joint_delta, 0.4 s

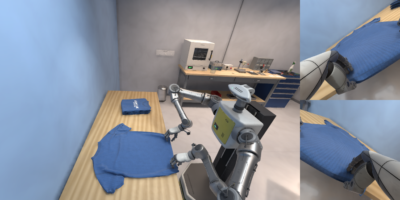R joints 91 43 -105 133 -151 83 -55, 489 -96 22, 18 5 -98, 98 0 18, 31, tips 15 27 134, 25 74 135, 6 74 135, -11 73 131. L joints 55 59 -94 142 2 -87 109, 489 148 22, 17 -6 -98, -98 0 -17, 31, tips 15 -27 134, 25 -74 135, 6 -74 135, -11 -72 131. Torso joints 658. Base. Camera 800 789 963, -9 -86 -50, -100 6 7

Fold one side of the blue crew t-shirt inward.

R503504502500508493497499t500501500i500500500m500500500r500501500 L502502502503506499499499t500499500i500501500m500500500r500498500 B500500500
